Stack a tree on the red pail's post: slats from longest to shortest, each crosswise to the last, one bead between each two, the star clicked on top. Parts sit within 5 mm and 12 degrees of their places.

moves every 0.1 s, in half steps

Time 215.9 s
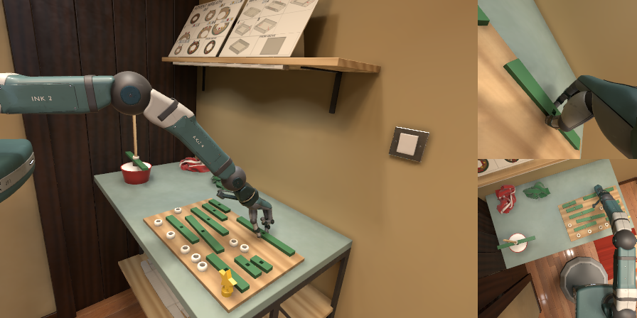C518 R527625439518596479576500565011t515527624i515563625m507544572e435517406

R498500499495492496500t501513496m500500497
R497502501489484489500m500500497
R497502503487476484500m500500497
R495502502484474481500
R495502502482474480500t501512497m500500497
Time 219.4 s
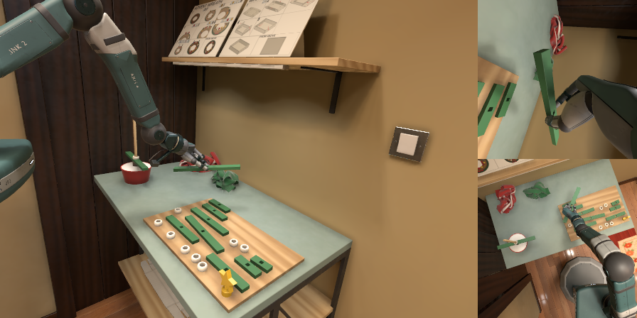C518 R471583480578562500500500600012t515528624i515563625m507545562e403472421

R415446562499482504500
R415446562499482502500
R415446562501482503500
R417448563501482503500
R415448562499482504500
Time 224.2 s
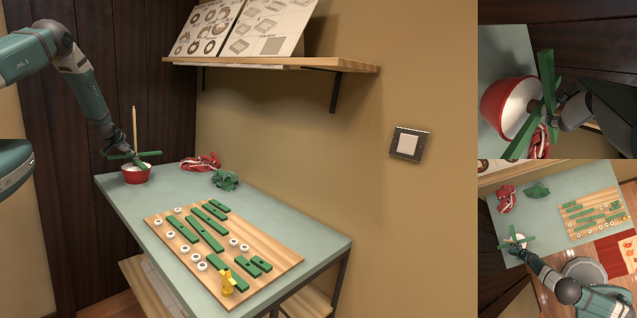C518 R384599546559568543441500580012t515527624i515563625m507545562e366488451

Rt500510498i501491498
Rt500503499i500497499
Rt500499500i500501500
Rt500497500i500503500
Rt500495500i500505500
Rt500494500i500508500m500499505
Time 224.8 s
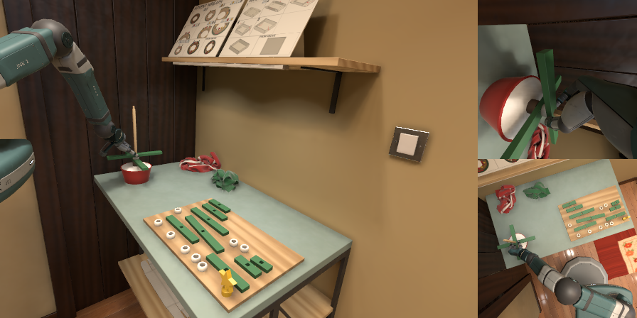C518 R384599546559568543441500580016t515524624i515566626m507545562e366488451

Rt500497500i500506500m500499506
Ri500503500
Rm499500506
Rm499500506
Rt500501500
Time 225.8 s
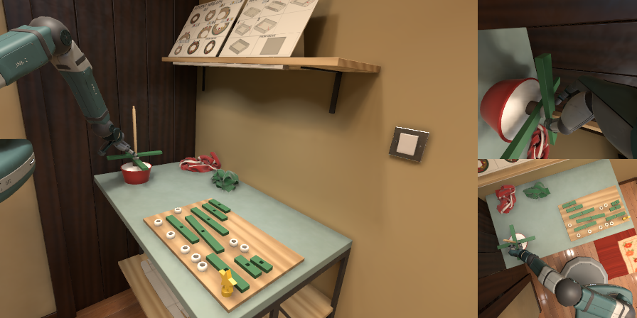C518 R382597544558568544440500580022t515521624i515573626m506544574e365486451

R479464447494504511500
R505472434487516519500
R537488430481528527500
R559500434482536532500
R565506439484540532500
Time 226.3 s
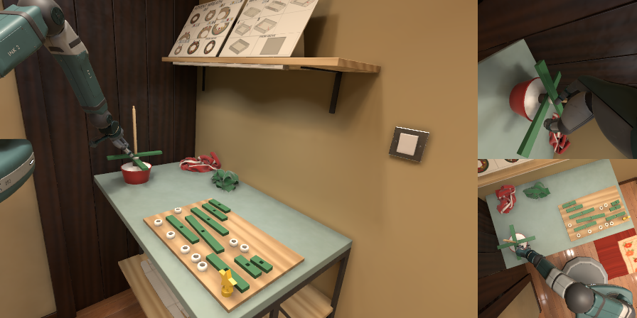C518 R385593529551582527454499589023t515521624i515573626m506544574e367475442

R567508442486542531500
R564508443488544532500
R563508446491546531500
R560508448495546530500
R558512447496546528500
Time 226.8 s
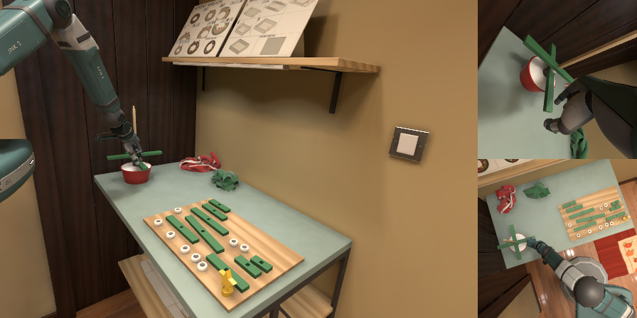C518 R401596512529596502495499600023t515521624i515573626m506544574e375471438

R557512449498546527500
R556512453501548526500
R554514452505548526500
R552514451506548524500
R552516451509548522500
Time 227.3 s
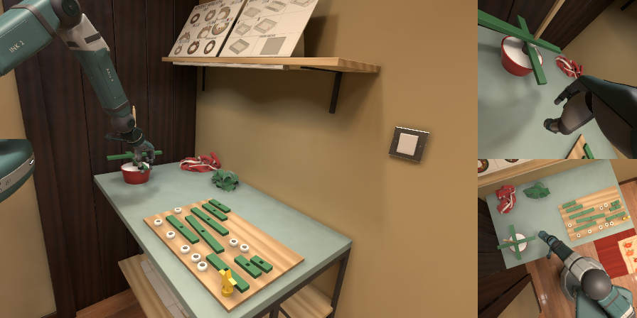C518 R413600500506600498537500593023t515521624i515573626m506544574e383471434

R550516450511548523500
R550518450511548521500
R549520448514548520500
R549520448516548519500
R550522446517548517500
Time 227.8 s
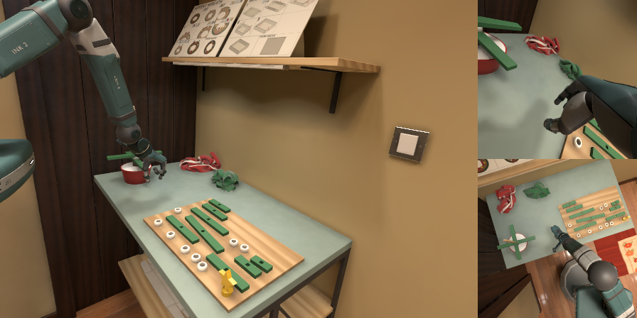C518 R424605488489599512573500569023t515521624i515573626m506544574e391472431

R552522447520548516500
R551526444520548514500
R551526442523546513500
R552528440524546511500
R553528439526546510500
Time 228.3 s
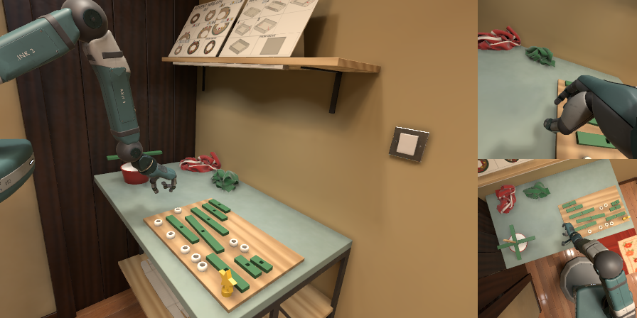C518 R437611475487592537594500533023t515521624i515573626m506544574e402478428

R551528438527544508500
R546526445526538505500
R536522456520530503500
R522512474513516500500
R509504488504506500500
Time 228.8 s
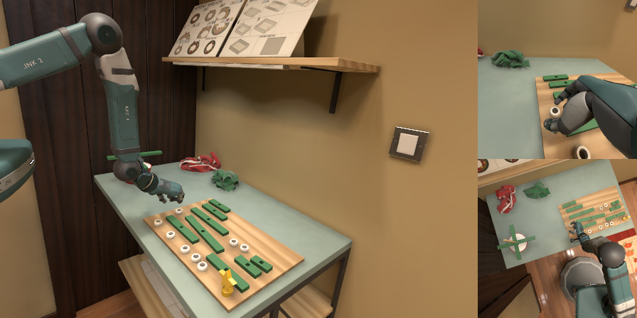C518 R445616466495584555600500508023t515521624i515573626m506544574e412486425

hold
hold
hold
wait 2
R524508492494500500500
R548516486488500498500
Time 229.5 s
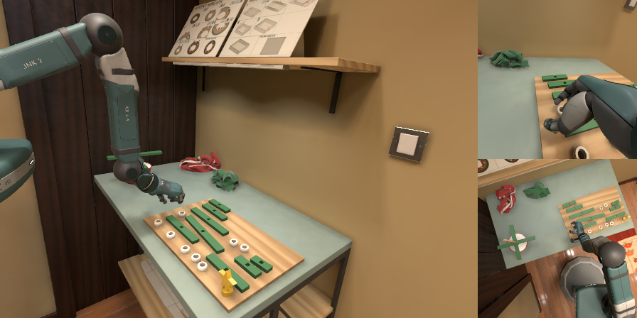C518 R447616465495585553600500508023t515521624i515573626m506544574e412486425

R551526485487500500500
R539532487490498498500
R522536491
R510536495498500499500
R503524499
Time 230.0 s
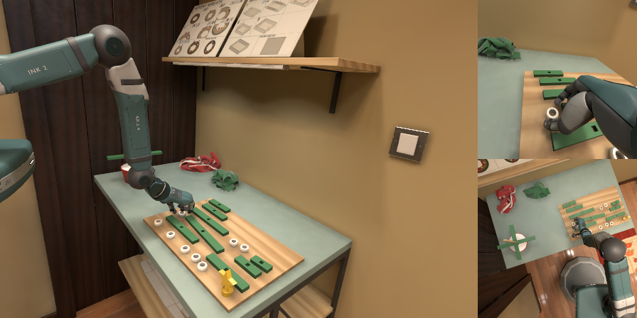C518 R455624463496588547600500509023t515521624i515573626m506544574e418493424

hold
hold
Rt500505500i500494500
R501500498
Ri500494499
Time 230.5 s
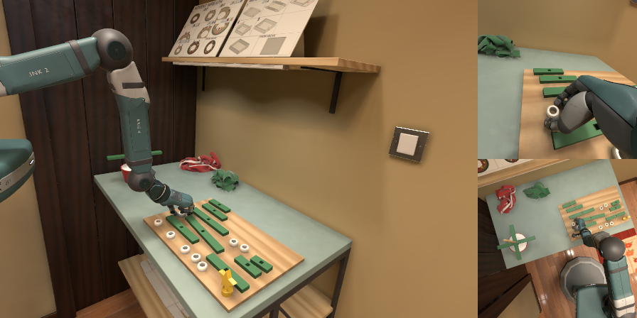C518 R455626463496588547600500509018t515524624i515569626m506544574e418494424

Rt500504500i500493499
Rt500503500i500494500
Rt500503500i500496500
Rt500502500i500499500
Rt501506498i501495498m500500498
Rt501510497i501491497m500500497
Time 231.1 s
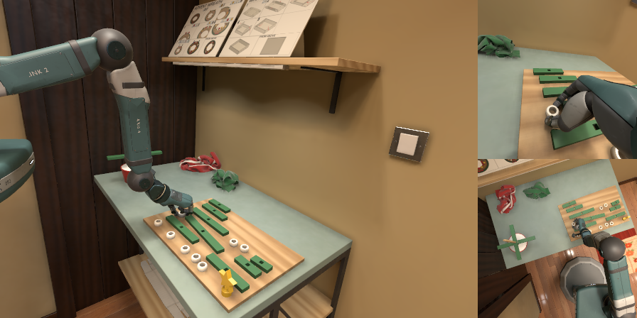C518 R455625462496588547600500509012t515527624i515565625m506544574e418494424

Rt501511497i502490497
R500494500t500511497i501490497m500500497
R497470503500498500500m500500497
R489442511500496500500t501511498m500500497
R473424533500490500500m500500497
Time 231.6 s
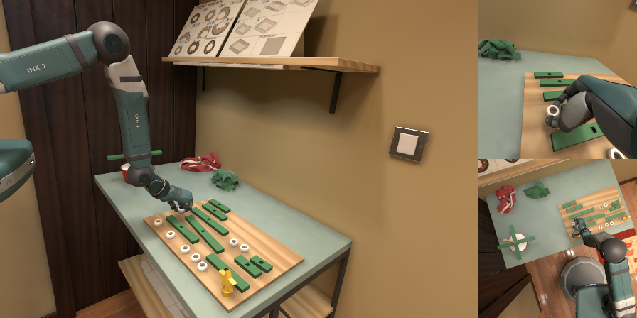C518 R454620463495588547600500510011t515528624i515564625m506544569e416488423

R457422552500486500500
R448422566500482500500m500500497
R444424569499482502500
R442422570499480502500m500500497
R442424570500480500500
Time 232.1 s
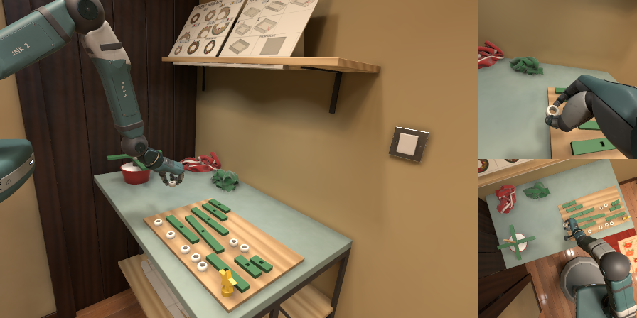C518 R442600478488588545597500524011t515528624i515564625m506544566e401472423

R442424570500480500500m500501497
R441424572500482500500
R441422572502482501500
R442422570502482501500
R442424570500482500500
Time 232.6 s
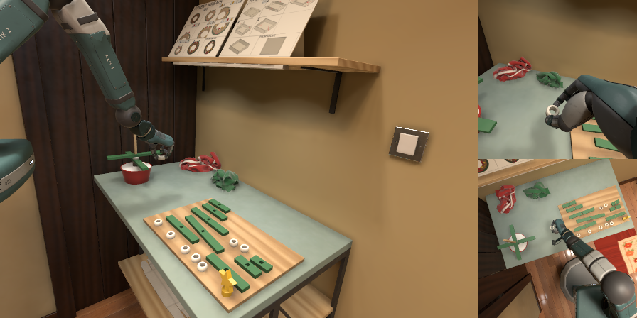C518 R428580496482588543592500540011t515528624i515564625m506545563e386461420

R442424570499482502500
R442424570499484502500
R439422571502484501500
R440422569502484501500
R442424570500484500500
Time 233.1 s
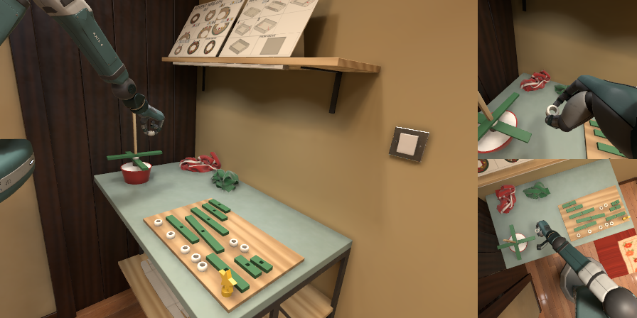C518 R414561513475588540585500553011t515528624i515564625m506545563e375455417

R442424570500484500500
R442424570500486500500
R441424568500486500500
R440426569500486500500
R435440576502486501500
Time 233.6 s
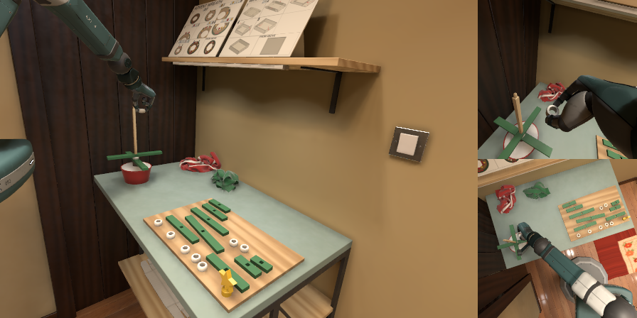C518 R399542530470589536577500563011t515528624i515564625m506545563e370454417

R432460579502486501500
R439486571500486500500
R451502557500490500500
R470506534502494501500
R487502512502498501500
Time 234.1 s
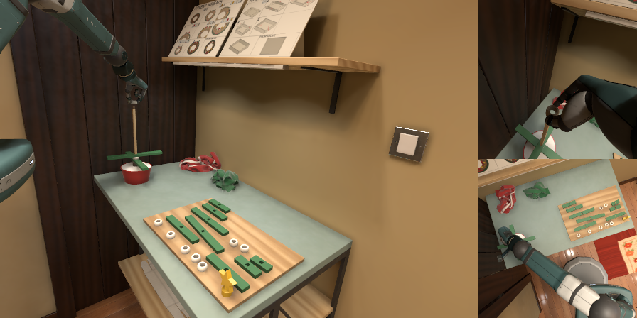C518 R386537546467588533571500571011t515528624i515564625m506545563e367459426

hold
hold
hold
hold
hold
R501514498
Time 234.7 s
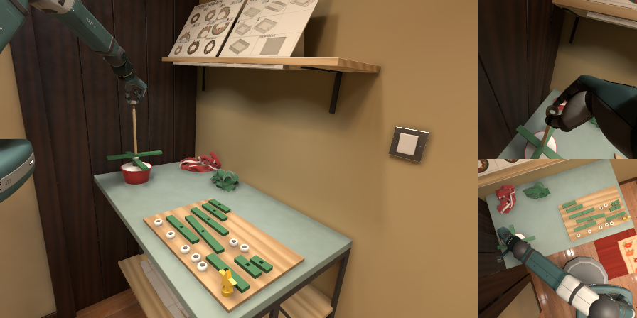C518 R386537546467588533571500571011t515528624i515564625m506545563e367459426

R503530497
R503542497
R503542499
R500548500
R500558500
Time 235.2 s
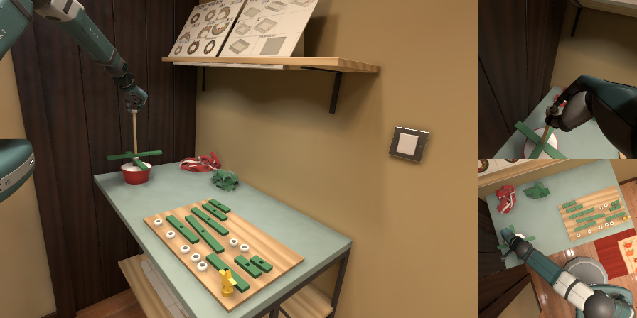C518 R386548546467588533571500571011t515528624i515564625m506545563e368462429

R500578500502500501500
R500594500
R501602498t500511497i502489497
R501604498500500500500
R501606498
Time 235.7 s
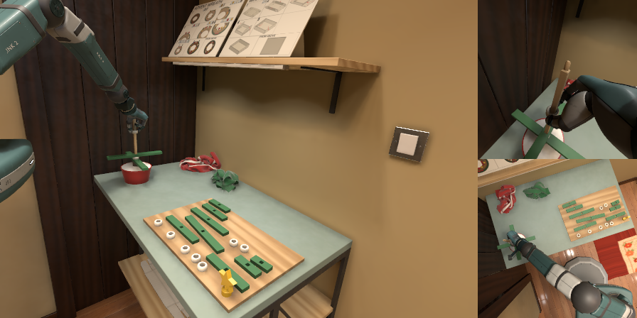C518 R386573546467588533571500571011t515528624i516564625m506545563e370471438

R500604500
R502596501
R503586499
R501564498
R501542498
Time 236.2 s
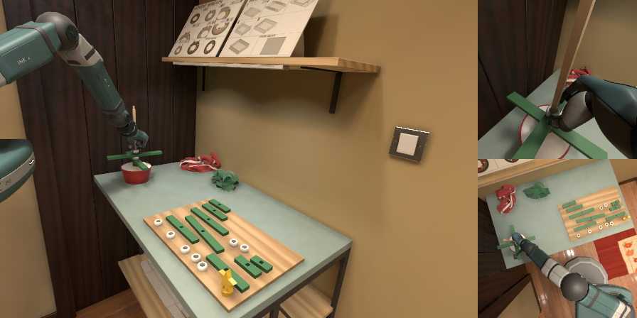C518 R386594546467588533571500571011t514528624i516564625m506545563e372484448

R500518500
hold
hold
Rt501508498i501492498
Rt500503499i500497499
Rt500499500i500501500
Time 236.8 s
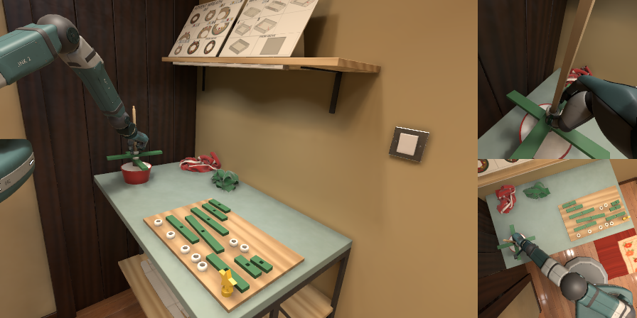C518 R386595546467588534571500571012t515528624i516564625m506545563e372485449

Rt500497500i500503500
Rt499495500i500505500
Rt499495500
hold
Rt499495500i500503500
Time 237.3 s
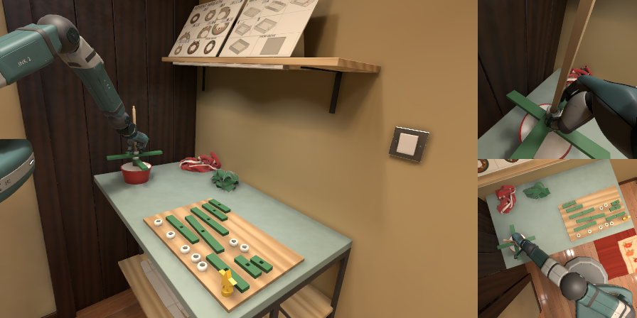C518 R386596546467588534571500571017t515525624i516569625m506545563e372485449

hold
Rt499496501
Rt499496501i500502501
hold
R501504498
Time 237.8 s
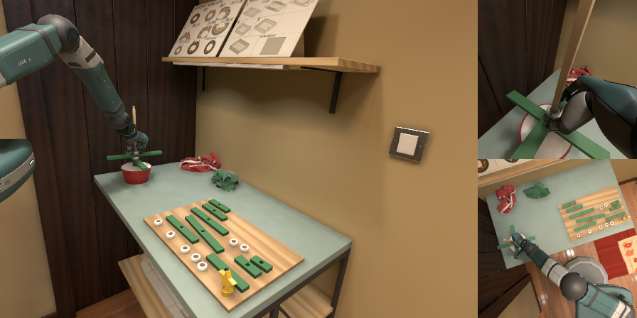C518 R386595546467588534571500571021t515522624i516570625m506545563e372485449

R504502495t499499500m500499512
R517488483500504500500t500505500i500495499m500499511
R532474467498506499500t500510499i500491498m500499506
R547466447496508499500t501512498i501488497m500500497
R560474431495508496500t499498501i499503501m500500502
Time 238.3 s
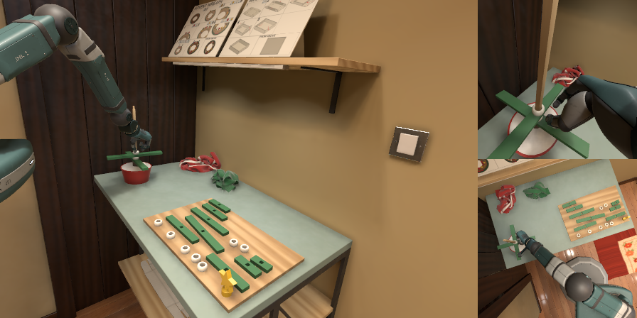C518 R393591538469589534574500567006t516531623i516561623m506543570e374480445

R569494417492506493500t499494501m500500502
R575514406489504489500m500500504
R557518427490502492500
R528510464i500501500
hold
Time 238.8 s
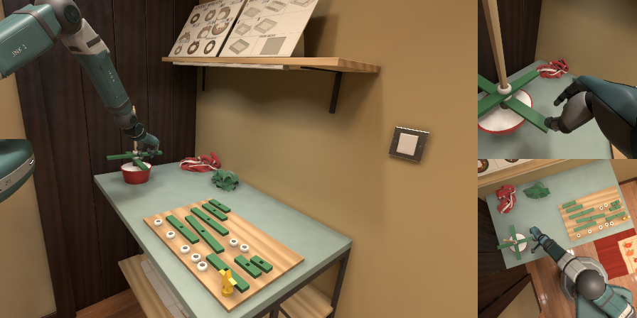C518 R406593522475592529576500565018t515524624i515570626m507543574e380474438

hold
R521506473497500497500
R542514445494502493500
R560520420490502492500
R572524405486502491500
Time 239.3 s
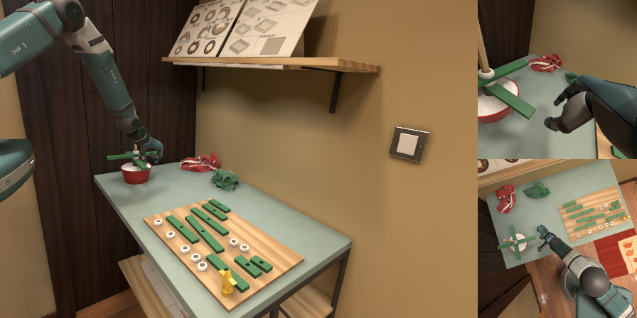C518 R415596510480595525576500565018t515524624i515570626m506543574e384473435

R580526400485504488500
R581526398485504488500
R581526396485504488500
R581526396485504488500
R584528395485504488500
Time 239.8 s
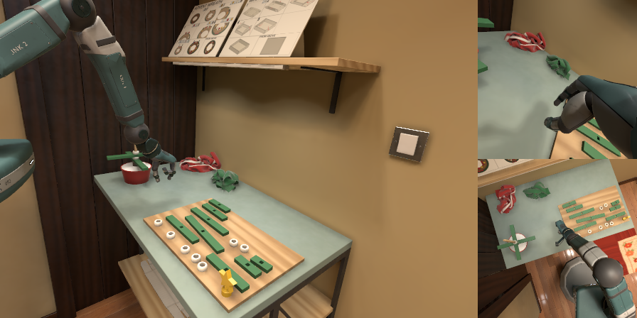C518 R433602487489598515578500562018t515524624i515570626m506543574e395472428

R582528394485504488500
R584526395485502488500
R582526394485502488500
R582528394485504490500
R582528394485504490500
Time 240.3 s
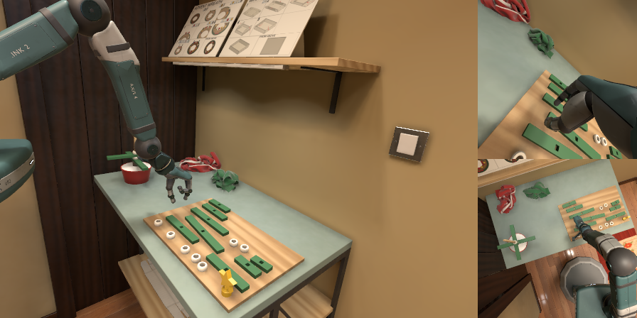C518 R455610458500600501580500560018t515524624i515570626m506543574e408475419

R582526394485504488500
R578526399485502488500
R566520416488502491500
R549516437491502495500
R528508464495502496500
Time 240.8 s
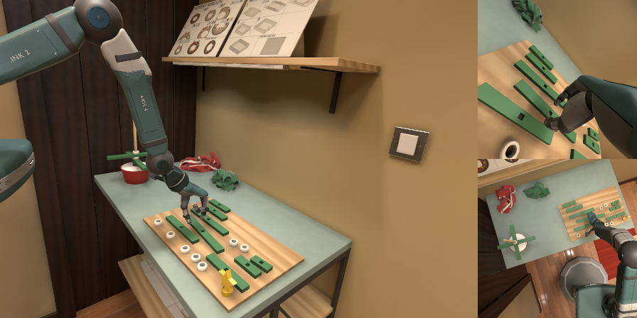C518 R471615437507599490581500558018t515524624i515570626m506543574e418480409

hold
R502500494
hold
hold
hold
hold
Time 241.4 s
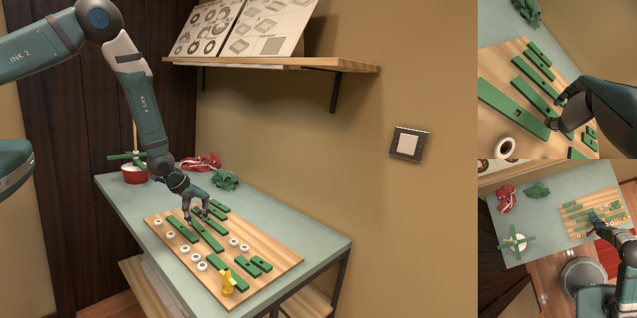C518 R472616436507599490582500558018t515524624i515570626m506543574e419480408

R516510502
R532522506500502500500
R530532505
R518534503500502500500
R506534500
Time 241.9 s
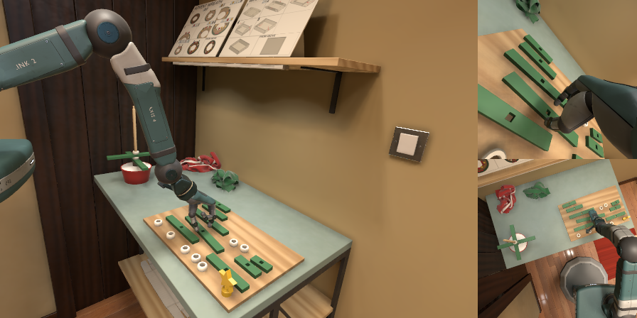C518 R478622437507599490582500557018t515524624i515570626m506543574e423486409

R502530501
R500520500
hold
hold
Rt500505500i500494500
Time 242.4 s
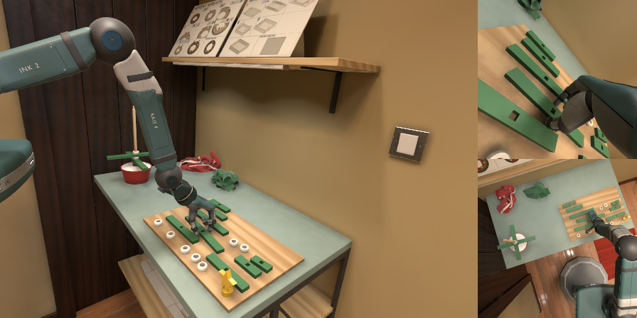C518 R477625437507599490582500557018t515524624i515570626m506543574e425490410

hold
Rt500505500i500494500
Rt500502500i500496500
Rt501504499i501494498
Rt501508498i502490497m500500497
R499496502t501512497i502487496
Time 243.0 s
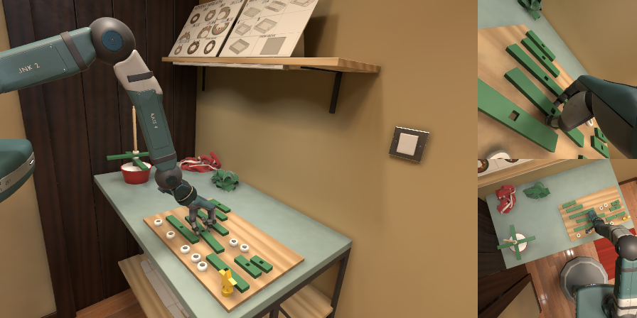C518 R477625437507599490582500557012t515527624i516564625m507543573e425490409

R492472505504504501500i501489497m500500497
R482448513507508505500t501513497i501488497m500500497
R462448527514516509500m500500497
R445462539521522512500m500500497
R434474546525524514500
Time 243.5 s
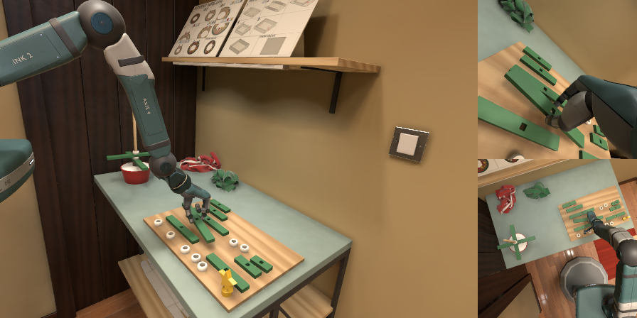C518 R470616442501600499588500548011t515528624i515564626m507543568e419481410

R431476549527524514500m500500497
R430476551529524513500
R427474552530524511500
R423476552532522512500m500500497
R420474555533518510500
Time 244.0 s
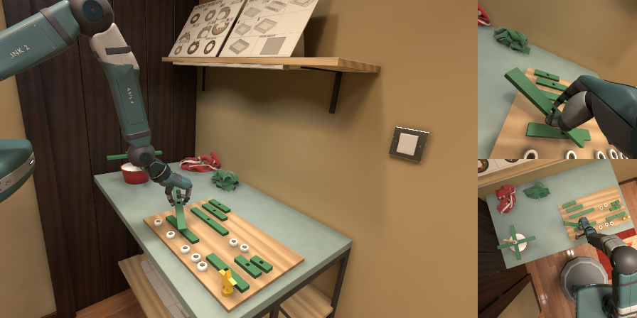C518 R452610455493596526596500529011t515528624i515564626m507543565e410475416

R416474559534516511500
R416474560535512509500m500501499
R417488557535508509500
R425508553533506508500
R450540550528504506500
